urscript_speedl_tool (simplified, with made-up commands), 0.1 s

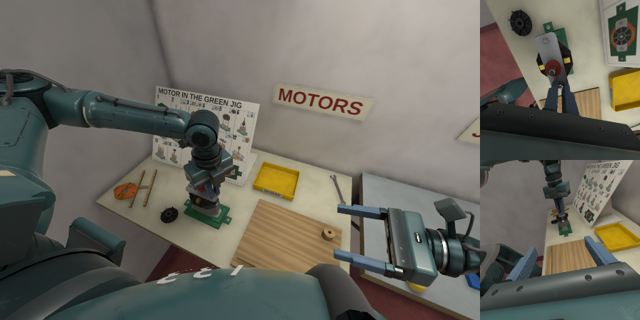R 204 355 166, -87 31 39, 42 0 91, 92. L -74 421 308, 0 100 0, 80 0 60, 9. Base. Head 24 44. Camera 555, 0 69 72, 100 0 0

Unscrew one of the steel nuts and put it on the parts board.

right: speedl(in_tool([0.000, 0.000, 0.000, 0.00, 0.00, 0.00]), a=5)
right: rq_move(42)
left: speedl(in_tool([0.000, 0.001, 0.000, 0.06, -0.02, -2.16]), a=5)
left: rq_move(255)
set_base([0.000, 0.000, 0.00])
set_head([0.00, 0.00])
